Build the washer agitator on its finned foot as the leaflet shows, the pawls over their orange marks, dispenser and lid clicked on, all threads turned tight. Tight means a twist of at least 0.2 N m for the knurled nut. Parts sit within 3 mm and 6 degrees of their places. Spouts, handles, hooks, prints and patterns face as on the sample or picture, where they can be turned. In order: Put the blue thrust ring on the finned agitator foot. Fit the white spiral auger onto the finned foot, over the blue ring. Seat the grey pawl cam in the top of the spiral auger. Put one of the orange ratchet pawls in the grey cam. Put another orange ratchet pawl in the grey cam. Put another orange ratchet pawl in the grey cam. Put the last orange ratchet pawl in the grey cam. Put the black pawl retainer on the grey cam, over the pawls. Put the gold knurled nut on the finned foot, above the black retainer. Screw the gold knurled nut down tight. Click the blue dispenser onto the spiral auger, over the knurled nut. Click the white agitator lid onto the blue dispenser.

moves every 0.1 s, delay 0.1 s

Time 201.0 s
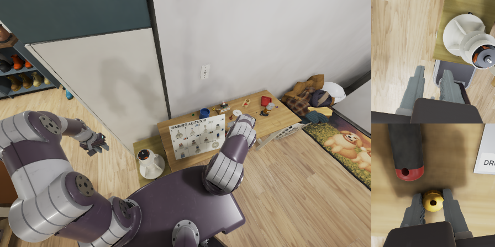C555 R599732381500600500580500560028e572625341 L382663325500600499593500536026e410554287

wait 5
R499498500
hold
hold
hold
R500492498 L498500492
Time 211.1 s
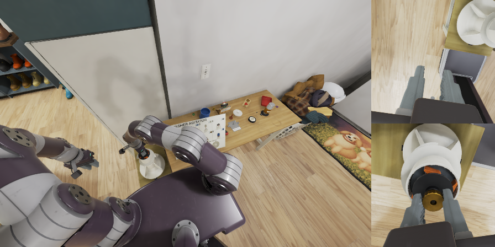C555 R424700336501600500555500417028e466592314 L378662302501600500593499536026e410548275

R502499501500553500500
R502499501500549500500
R502499501500530500500
R502498500500510500500
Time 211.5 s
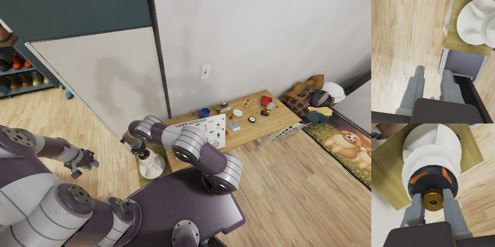C555 R424700336500600500484500401028e466592315 L378662302501600500593500536026e410548275

hold
hold
R502499499500500500500
hold
hold
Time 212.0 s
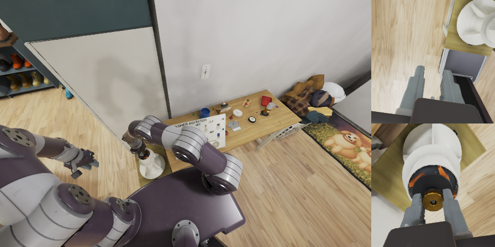C555 R424700336500600500480500402028e466592314 L378662302501600500593500536026e409548275

hold
R501499499500500500500
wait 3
R501499499500500500510
R501499499500500500508
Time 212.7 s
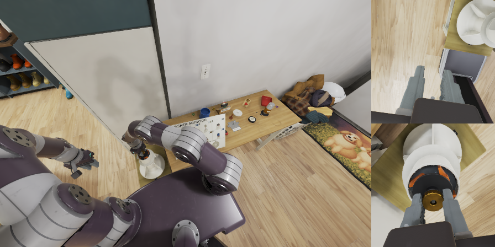C555 R424700336500600500480500402034e465592314 L378662302501600500593500536026e409548275

hold
R502499500500485501500
R503499501500462501500
R502498501500449500500
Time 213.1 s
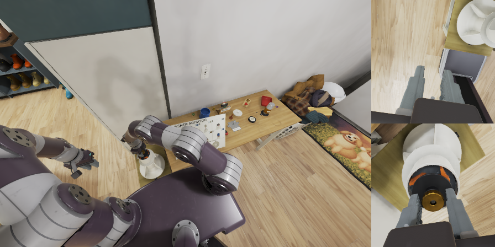C555 R424700336500600500507500400036e466592314 L378662302501600500593500536026e409548275

R502499500500447500500
R502499499500447500500
R502499499500446500500
R501499499501446500500
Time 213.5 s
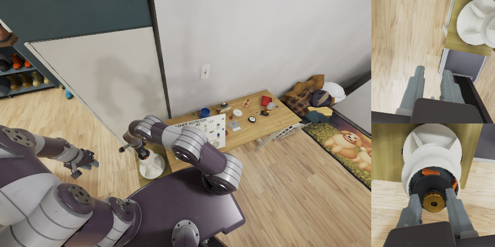C555 R424700336500600500578499437036e466592314 L378662302501600500593500536026e409548275

R501499500501446500500
R501499500500446500500
R502499499500446500500
R502499499500446500500
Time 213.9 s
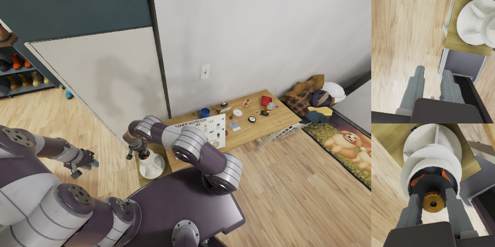C555 R424700336500600500599500515036e466592314 L378662302501600500593500536026e409548275

R501499499500447500500
R501499500500447500500
R501499500500447500500
R501499499500446500500
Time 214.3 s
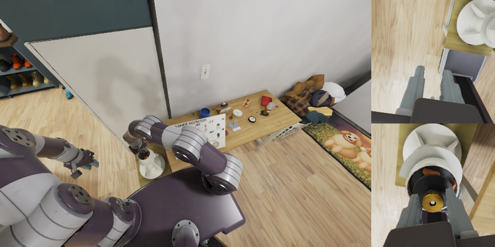C555 R424700336500600500556500583036e466592314 L378662302501600500593500536026e409548275

R502499499500446500500
R502499499501447500500
R501499500501446501500
R501499500500446500500
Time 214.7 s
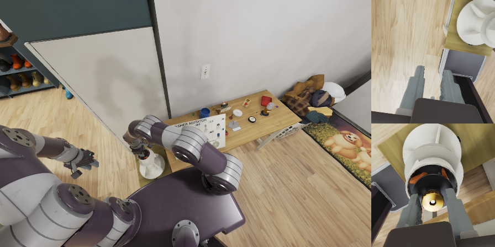C555 R424700336500600500476500597036e466592314 L378662302501600500593500536026e409548275

R501499500500447500500
R501499499500447500500
R502499499501447500500
R501499499501446501500
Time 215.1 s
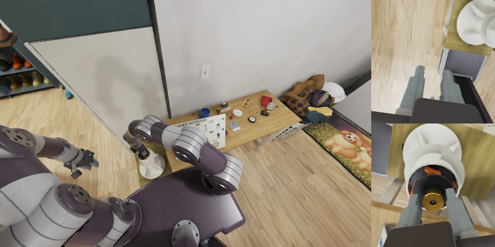C555 R424700336500600500413500549036e466592314 L378662302501600500593500536026e409548275

R501499499500446500500
R501499500500447500500
R501499500500447500500
R502499499500447500500
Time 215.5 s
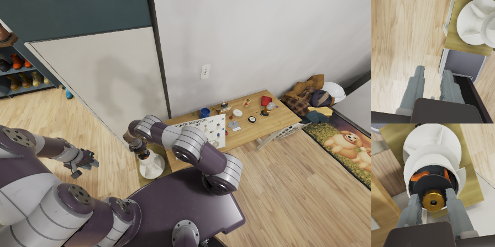C555 R424700336500600500405500469036e466592315 L378662302501600500593500536026e409548275

R502499499500447501485
R501499499500461501500
R501499500501483500500
R501499500500496500500
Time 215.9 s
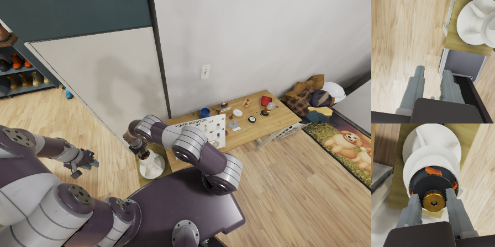C555 R424700336500600500436500423036e466592314 L378662302501600500593500536026e409548275

hold
hold
hold
hold
R502499500500523500493
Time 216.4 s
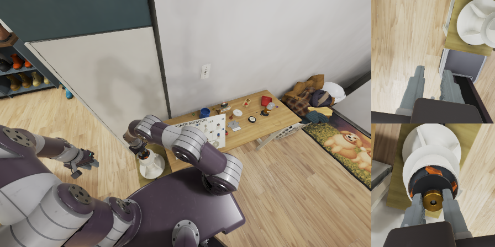C555 R424700336500600499437500423027e466592315 L378662302501600500593500536026e409548275

R502499500500546500504
R502499500500553500500
R502499500500554500500
R502499500500554500500
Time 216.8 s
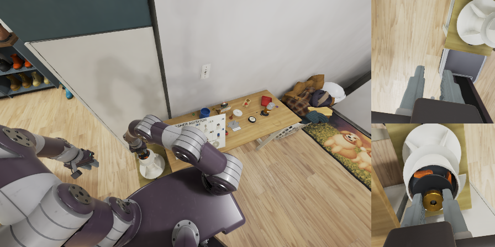C555 R424700336500600500401500488027e466592315 L378662302501600500593500536026e409548275

R502499500500554500500
R502499500500554500500
R502500500500554500500
R502500500499554500500
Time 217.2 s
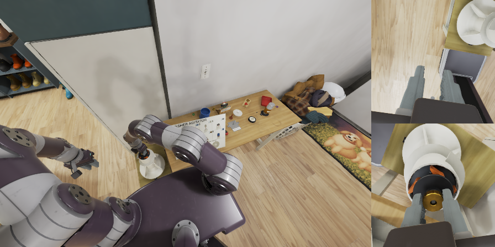C555 R424700336500600500424500565027e466591315 L378662302501600500593500536026e409548275

R502500500499553500500
R501500500500554500500
R501500500500554500500
R501500500499554500500
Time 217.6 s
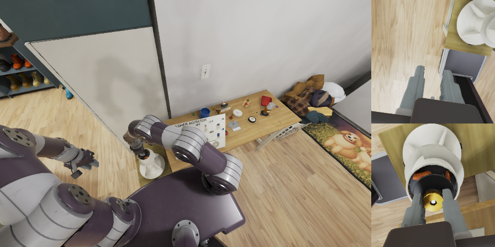C555 R424700336500600501497499600027e465591315 L378662302501600500593500536026e409548275

R501500500499554500500 L501499500
R501500500500554500500
R501500501500554500500
R502500501500553500500
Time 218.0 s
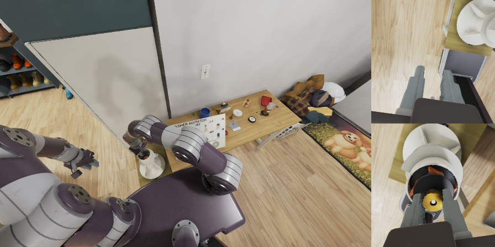C555 R424700336501600500571500570027e465592315 L378662302501600500593500536026e409548275

R502500501500554500500
R502500501500554500500
R502500501500554500500
R502500501500554500500
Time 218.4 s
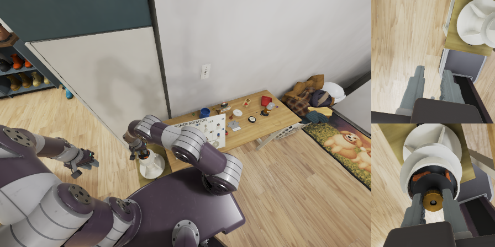C555 R424700336501600500600499495027e466592315 L378662302501600500593499536026e409548275

R502500501500554500500
R502500501500554500500
R502500501500554500500
R502500501500554500500
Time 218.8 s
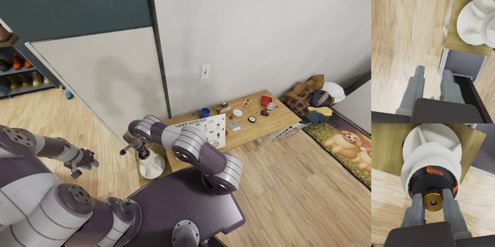C555 R424700336500600500563500423027e466592315 L378662302501600500593500536026e409548275

R502500501500553500500
R503500500500553500500
R503500500500550500500
R503500500500531499500
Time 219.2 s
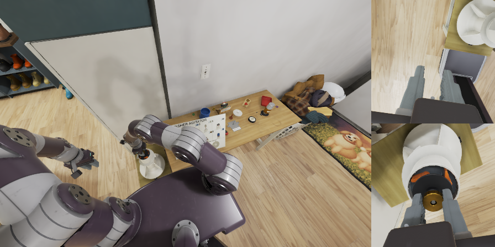C555 R424700336500600500489500401027e466591315 L378662302501600500593499536026e410548275

R503500500500511499500
R503500500500502500500
hold
hold
R501499500500500500500
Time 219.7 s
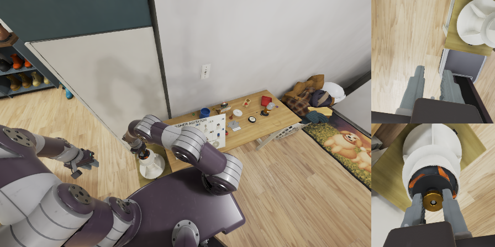C555 R424700336500600500479500402027e466592315 L378662302501600500593499536026e410548275

hold
hold
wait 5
R501499499500500500510
R501499499500500500509
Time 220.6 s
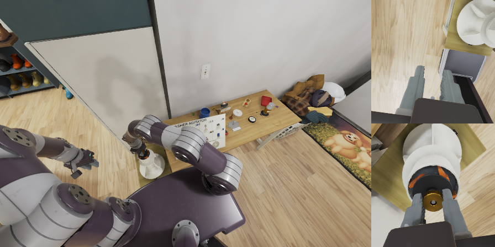C555 R424700336500600500479500402027e465592315 L378662302501600500593500536026e409548275

hold
R502499500500485500500
R502499500500463500500
R502499500500450500500
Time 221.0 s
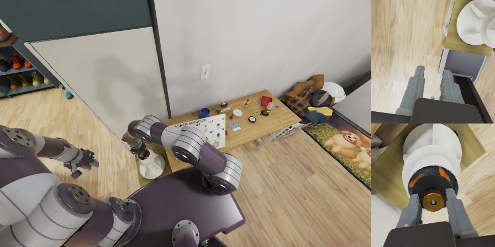C555 R424700336500600500496500400036e465592315 L378662302501600500593500536026e409548275

R502500500500447500500
R502500500500446500500
R501499499500446500500
R501498499500446500500
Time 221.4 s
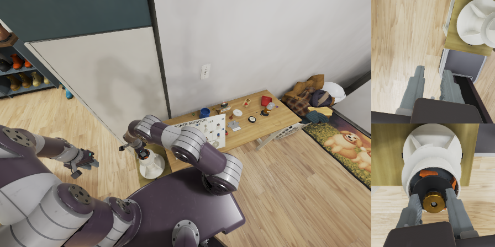C555 R424700336501600500570499429036e465592315 L378662302501600500593500536026e409548275

R501499499500446501500
R501499500500447501500
R502499500500447500500
R502499500501446500500
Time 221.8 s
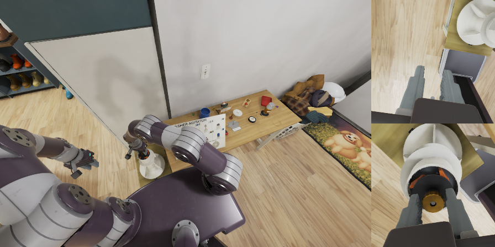C555 R424700336500600500600500503036e465592315 L378662302501600500593500536026e409548275

R501499499501446500500
R501499499500447500500
R501499499500447500500
R501499500500446500500
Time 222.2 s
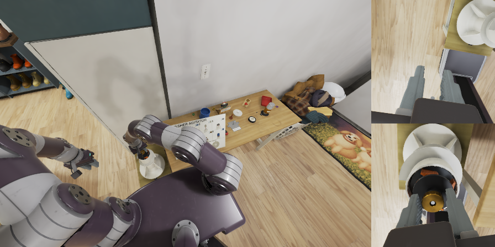C555 R424700336500600500565500576036e465592315 L378662302501600500593500536026e409548275

R501499500500446500500
R502499499501447500500
R502499499501447500500
R501499499500446500500
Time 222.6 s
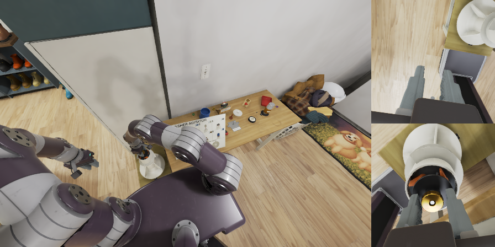C555 R424700336500600500488500599036e465591314 L378662302501600500593500536026e409548275

R501499500500446500500
R501499500500447501500
R501499499500447501500
R502499499501446500500
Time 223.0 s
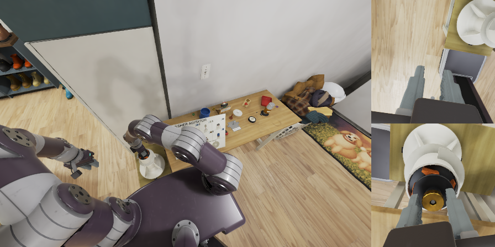C555 R424700336500600499419500559036e465592315 L378662302501600500593500536026e409548275

R502499500501446500500
R501499500500446500500
R501499499500446500500
R501499499501447501500
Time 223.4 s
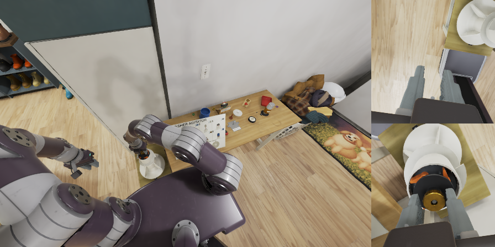C555 R424700336500600499402500480036e465592315 L378662302501600500593500536026e409548275

R501499499500447501485
R501499500500461500500
R501500500500483500500
hold
